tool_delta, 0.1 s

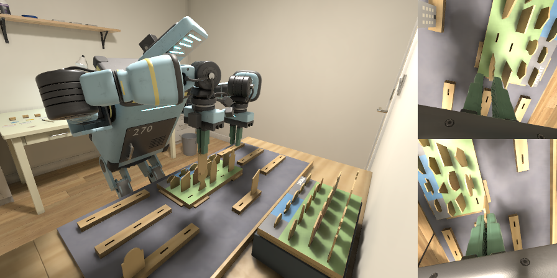R -10 242 543, 1 100 -1, 76 -1 -65, 2. L 109 286 713, 0 100 0, -76 0 65, 14. Base. Camera 444, 1 36 93, 100 -3 0

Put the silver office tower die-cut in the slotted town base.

R486477509501500500498 L519460498500500500502
